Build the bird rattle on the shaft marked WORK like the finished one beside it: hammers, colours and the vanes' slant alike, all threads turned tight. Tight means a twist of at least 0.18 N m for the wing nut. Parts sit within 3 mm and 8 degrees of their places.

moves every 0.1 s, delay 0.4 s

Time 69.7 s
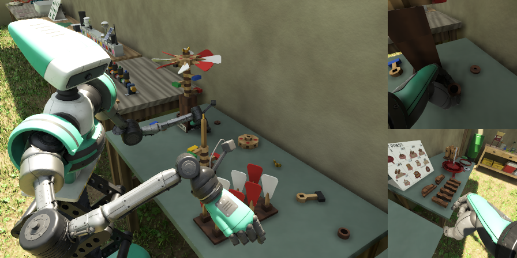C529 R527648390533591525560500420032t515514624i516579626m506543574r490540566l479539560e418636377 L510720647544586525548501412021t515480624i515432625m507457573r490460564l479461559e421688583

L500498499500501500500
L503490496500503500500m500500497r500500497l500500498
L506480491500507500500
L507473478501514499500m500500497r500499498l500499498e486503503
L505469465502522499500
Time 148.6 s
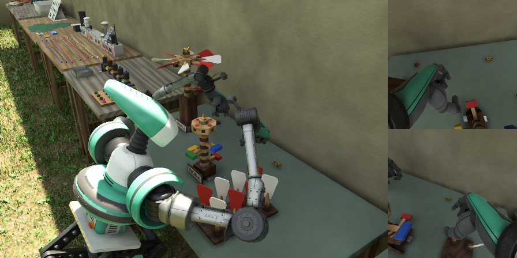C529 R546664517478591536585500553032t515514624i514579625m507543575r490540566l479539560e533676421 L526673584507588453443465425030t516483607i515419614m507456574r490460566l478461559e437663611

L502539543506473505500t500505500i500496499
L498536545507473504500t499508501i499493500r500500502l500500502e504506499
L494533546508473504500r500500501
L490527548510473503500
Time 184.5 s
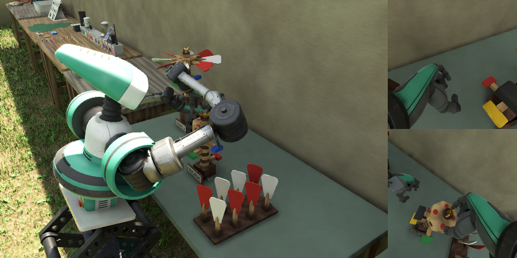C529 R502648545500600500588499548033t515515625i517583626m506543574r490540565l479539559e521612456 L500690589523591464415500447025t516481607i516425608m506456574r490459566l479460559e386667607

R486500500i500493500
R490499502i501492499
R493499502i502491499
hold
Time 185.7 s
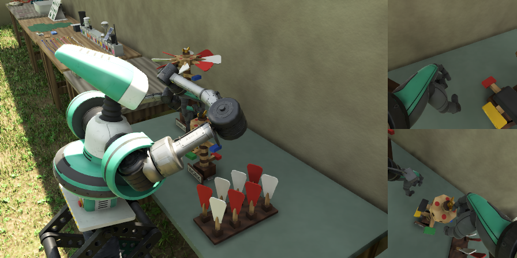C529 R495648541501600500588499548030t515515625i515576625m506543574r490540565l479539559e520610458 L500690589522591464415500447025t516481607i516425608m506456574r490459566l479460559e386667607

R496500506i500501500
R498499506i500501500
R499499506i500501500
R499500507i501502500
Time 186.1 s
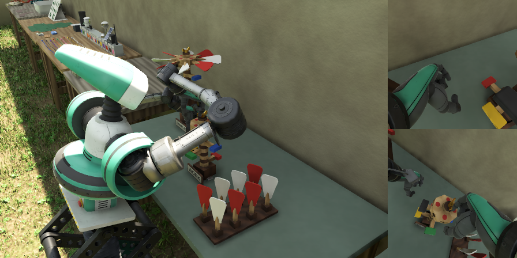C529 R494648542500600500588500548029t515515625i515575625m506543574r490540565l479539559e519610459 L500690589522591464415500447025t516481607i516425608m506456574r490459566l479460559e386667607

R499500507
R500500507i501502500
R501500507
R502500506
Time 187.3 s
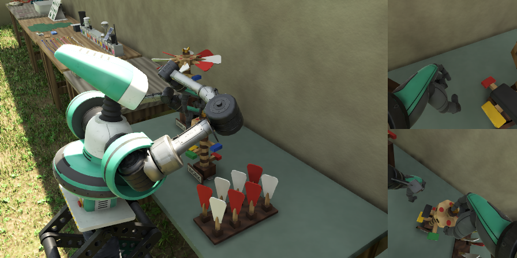C529 R495648549501600500588499548030t515515625i515577626m506543574r490540565l479539559e518610464 L500690589523591464415500447025t516481607i516425608m506456574r490459566l479460559e386667607

R508501500i500508501
R508501499i500509501
R507500497
R506500496
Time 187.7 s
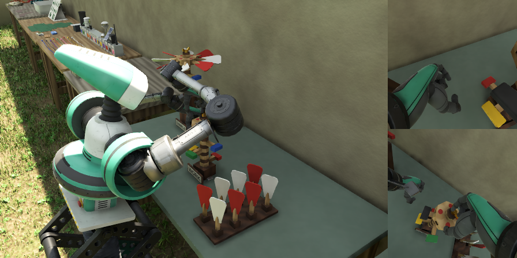C529 R497648550501600500588499548029t515515625i516575625m506543574r490540565l479539559e518610464 L500690589523591464415500447025t516481607i516425608m506456574r490459566l479460559e386667607

R505500495i499502499
R504500495
R504499495i498500499
R503499495
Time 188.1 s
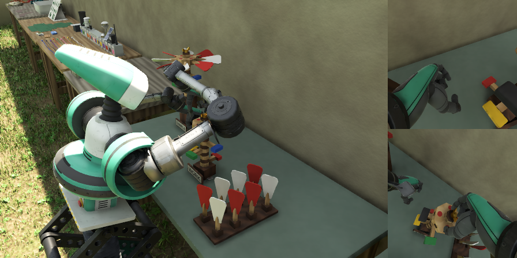C529 R500648549500600500588500548032t515515625i516581626m506543574r490540565l479539559e519611462 L500690589523591464415500447025t516481607i516425608m506456574r490459566l479460559e386667607

R502499494i498499500
R501500493i499498500
R500500493
R500500493
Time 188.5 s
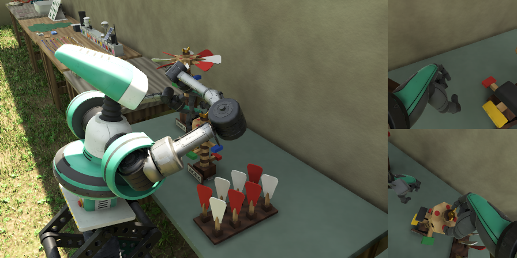C529 R502648548500600500588499548032t515515625i516582625m506543574r490540565l479539559e520611460 L500690589523591464415500447025t516481607i516425608m506456574r490459566l479460559e386667607

R499499494i500498500
R498499494
R497500494i500497500
R496500494
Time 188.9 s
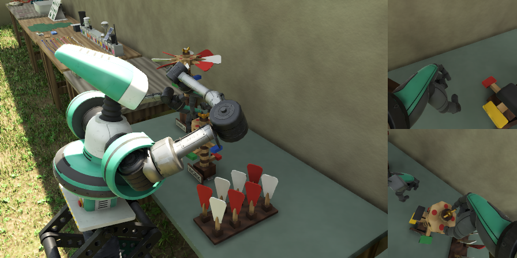C529 R502648545500600500588499548032t515515625i515580625m506543574r490540565l479539559e521612458 L500690589523591464415500447025t516481607i516425608m506456574r490459566l479460559e386667607

R495500495i499496500
R495500495i499494500
R494499495i500493500
R493499496i500491500
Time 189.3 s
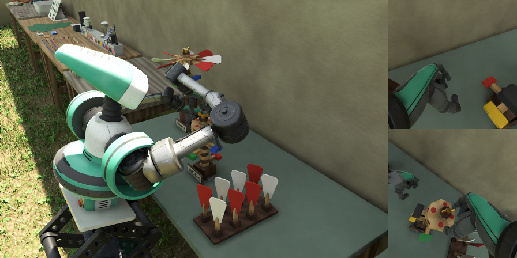C529 R501648543501600500588499548032t515515625i515581625m506543574r490540565l479539559e521612456 L500690589522591464415500447025t516481607i516425608m506456574r490459566l479460559e386667607

R500499499i500489499
Ri500487499
R500500499i501487499
Ri501488499
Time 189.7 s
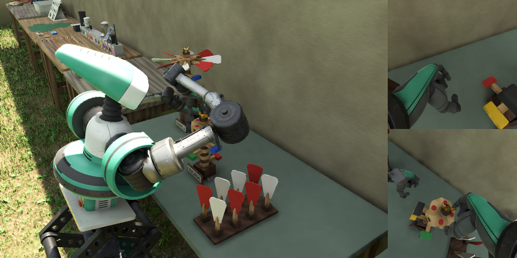C529 R500648542501600500588499548034t515515625i514584626m506543574r490540565l479539559e521611455 L500690589522591464415500447025t516481607i516425608m506456574r490459566l479460559e386667607

Ri501487499
hold
R498499498t500502499i500494499
R498492498500501501500t500507500i500499500
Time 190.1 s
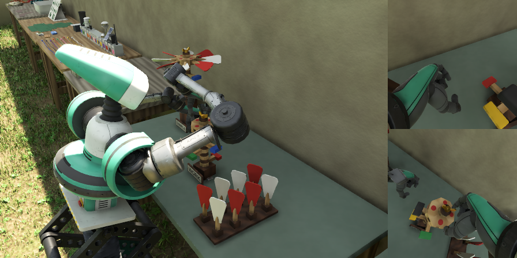C529 R501648542501600500588499548032t515515625i515581626m506543574r490540565l479539559e521612455 L500690589522591464415500447025t516481607i516425608m506456574r490459566l479460559e386667607

R499484499501502501500t500511500i501500500
R503485505504508502500t500504500i500499500
R507492513508515504500t501502499i501493499m500500499r500501500
R510498516511521505500t501505498i501488499m500500497r500501498l501501498
R509500513513523504500t501500500i500499500m500500501r500500501l500500501
R505500506513523503500t500501501i499498501r500500501l500500501e497496504
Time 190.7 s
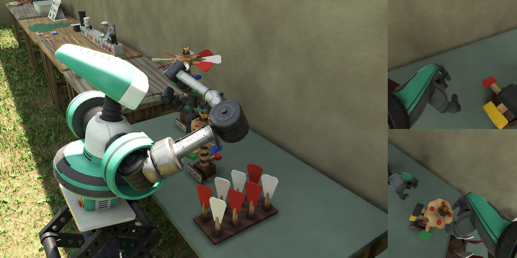C529 R501643542499600503590500543024t515524625i515581625m506543574r490540565l479539559e520610456 L500690589523591464415500447025t516481607i516425608m506456574r490459566l479460559e386667607

R501501501513521502500t499501501i499497501m500500502e494488498
R499505499509515501500i500490500
R499509498505508501500t500503500i500494500
R499511499t500501500
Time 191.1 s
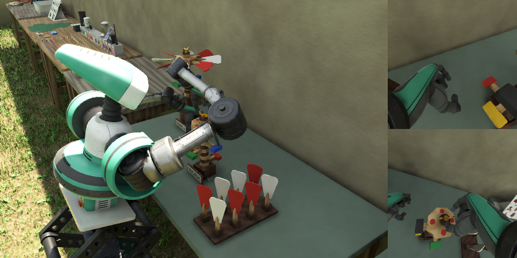C529 R504643548497598519599500517019t516525624i516575625m506543573r490540565l479539559e520610459 L500690589522591464415500447025t516481607i516425608m506456574r490459566l479460559e386667607

R500511500500501500500t500506499i500495499m500500499r500500499l500500499
R500507500t500501500i500497500m500501500r499500500l501500500
Rt500503499i500495499m500501500r499500500
Rt500498500i499500500m500500501r500500501
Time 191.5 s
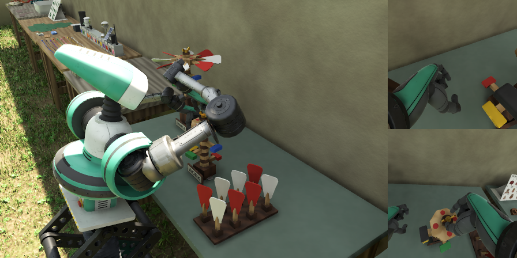C529 R504646548500595531600501498014t515527624i515569626m506543574r490540566l478539560e519608458 L500690589523591464415500447025t516481607i516425608m506456574r490459566l479460559e386667607

hold
R500500500500501500500
R499500500500507500500i500501500e494492506
R498500500500514500500e486481510
R497499500500518500500e480474511
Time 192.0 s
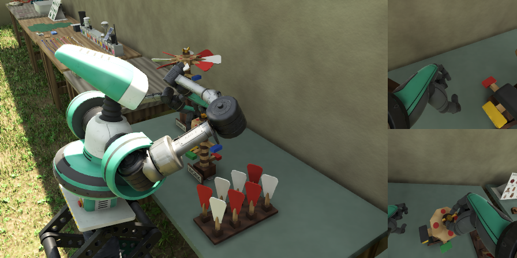C529 R504648548500595530600500498010t515529624i515565625m506544574r490540566l479539560e519609459 L500690589523591464415500447025t516481607i516425608m506456574r490459566l479460559e386667607

R498499500500519500500e477473512
R499499500500520500500e477477513
R499499500500520500500
R498500500500519500500
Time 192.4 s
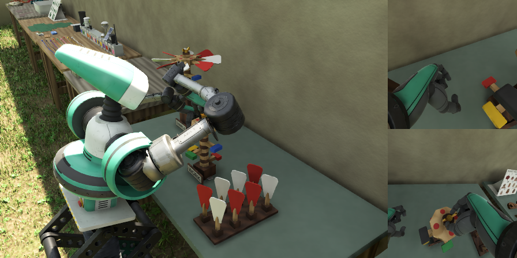C529 R504648548504595530599501484012t515528624i515566625m506544575r490540566l479539560e514602462 L500690589522591464415500447025t516481607i516425608m506456574r490459566l479460559e386667607

R498500501500519500500t501504499i500496499m500500499r500500499l500500499e484492517
R499500501499519500500t502509498i501491498m500500497r500500497l500500497e480488516
R498500500499519500500t503511498i501489497
R498500500500519500500m500500497r500500497
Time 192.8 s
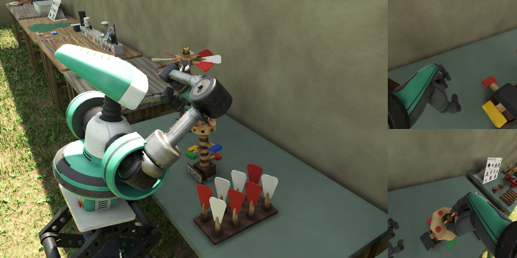C529 R504648548512595529591500459012t514528624i515566625m506544575r490540566l479539560e508596467 L500690589522591464415500447025t516481607i516425608m506456574r490459566l479460559e386667607

R499500501500520500500m500500497r500500497l501501497e486499515
R499500501500520500500t504506499i500494499m500500497
R498499501500519500500t505504499i500496499m500500497r500500497
R499500501500515500500t505502500i499497499m500500497r500500497l500500498e497507513
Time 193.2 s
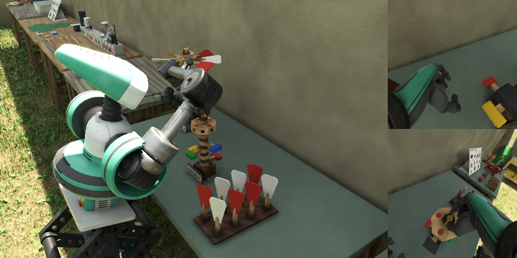C529 R504648549520595524577500436009t512530623i516564625m506544572r490540564l479539557e501593474 L500690589523591464415500447025t516481607i516425608m506456574r490459566l479460559e386666607

R499500500500510500500t506501500i499498499m500500497r500501498l500501499
R499500500500507500500t506500501i499499500m500500499r500501500
R499500500500507500500t506500501m500500501r500501502l500500502
R499500500500507500500t506499501i499499500m500500503e494499505
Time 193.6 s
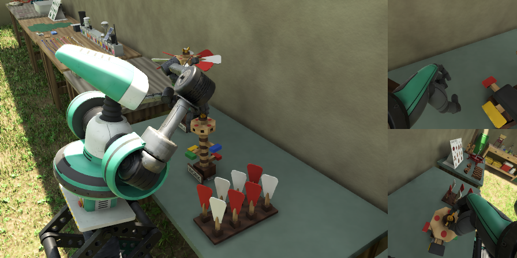C529 R504648549526595517553500415008t509531623i516564625m506544568r490540560l479540555e497595482 L500690589523591464415500447025t516481607i516425608m506456574r490459566l479460559e386667607

R499500500500507500500t507499501i499499500m500500503r500500503l500499503
R499500500500508500500i499500500m500500503e491497505
R499500500500508500500
R499500501500507500500t507499501m500500502r500500501l500500501e491498505
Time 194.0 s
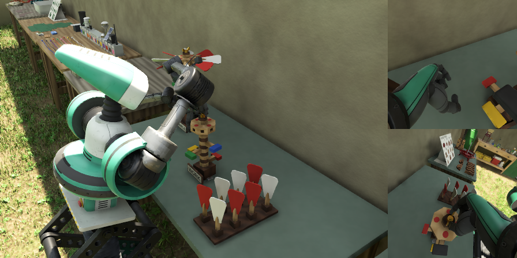C529 R504648549527595515545501411008t508531623i516564625m506544567r490541560l479541554e496595484 L500690589522591464415500447025t516481607i516425608m506456574r490459566l479460559e386667607

R499500501500507500500r500500501
R500500500500500500500m500500502
Rr500500501l501499501
hold
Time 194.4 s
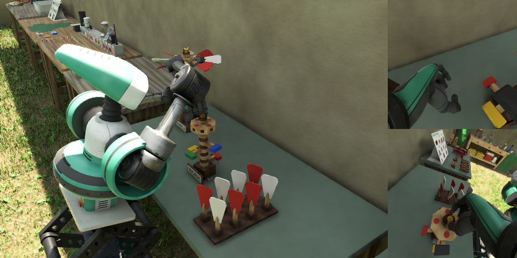C529 R504648549528595512536501407009t508530623i517565626m507544570r490541563l479540557e493594485 L500690589522591464415500447025t516481607i516425608m506456574r490459566l479460559e386667607

hold
R499500500
R499500500500500500500
R500500499500490500500e511503494
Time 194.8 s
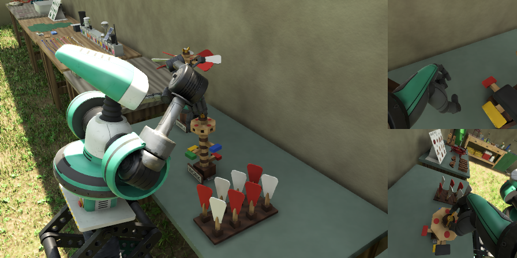C529 R504648549528595512535501406009t508531623i517565626m507544572r491541564l479540558e492594486 L500690589522591464415500447025t516481607i516425608m506456574r490459566l479460559e386667607

R500499498500477500500
R501499498501468500500t506498501i498501500
R501499498501466499500t504496501i499503500m500500501r499500501l500500501e512490471
R500494498500476499500t502494500i499505500r499500502
R500486499500490500500m500500502
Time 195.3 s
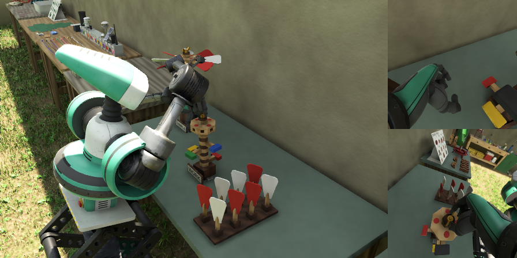C529 R504648549527595513541501409009t509530623i517565626m507544573r491541564l479539558e494594484 L500690589523591464415500447025t516481607i516425608m506456574r490459566l479460559e386667607

R500483500500498500500
R500485500
R500490500
R500495500
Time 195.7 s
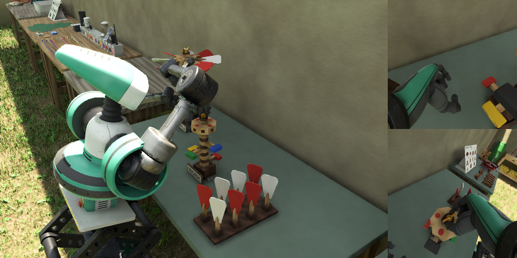C529 R504647548520595524576501435014t515527624i515567626m507544573r490541565l479539559e499591474 L500690589522591464415500447025t516481607i516425608m506456574r490459566l479460559e386667607

hold
hold
hold
hold
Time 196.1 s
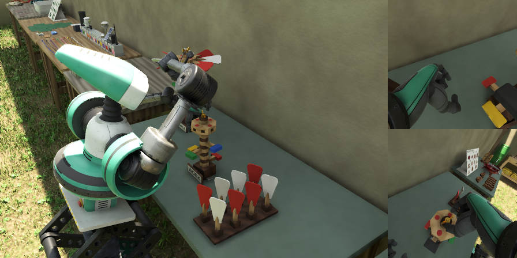C529 R504641549519595524577501436018t515524624i515570626m507544575r490541566l479539559e498590472 L500690589523591464415500447025t516481607i516425608m506456574r490459566l479460559e386667607

hold
R500501499
hold
R500500500
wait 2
Ri500501500
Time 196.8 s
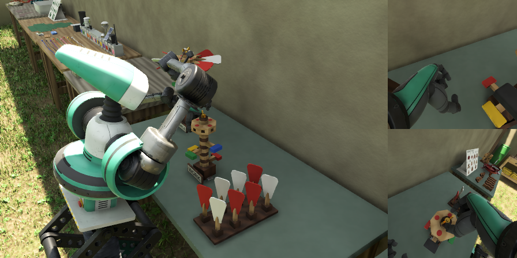C529 R504641548519595524577501436018t515524624i515570626m507544575r490541566l479539559e498590472 L500690589523591464415500447025t516481607i516425608m506456574r490459566l479460559e386667607

Rt500494501i501508501m499500506
Rt500483502i502518502m498507526
Rt500471500i504526500m498533545
Rt500470498i506527498m499555543
Ri506518497m499550524
Ri505510498m503535506
Rm502516500
